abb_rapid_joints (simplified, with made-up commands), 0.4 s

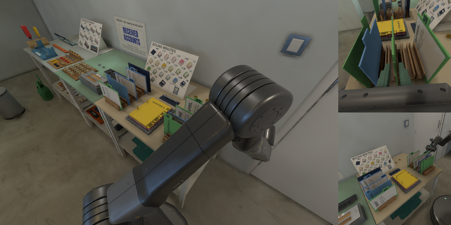R joints 113 55 83 -132 -85 -142, 73 -511 908, 86 12 -50, 11 -99 -4, 18. Torso joints 419. Base. Head -44 45. Camera -114 -60 1462, 51 -49 -71, -70 -72 0
MoveAbsJ [112.7,54.5,83.3,-131.6,-85.4,-142.2], v10, fine, tool0;
g_MoveTo 18.2;
Set_torso [418.6];
Set_base [0.0,0.0,0.0];
Set_head [-44.3,45.1];

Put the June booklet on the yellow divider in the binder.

MoveAbsJ [111.1,54.9,85.0,-130.2,-83.3,-143.1], v60, fine, tool0;
g_MoveTo 0.2;
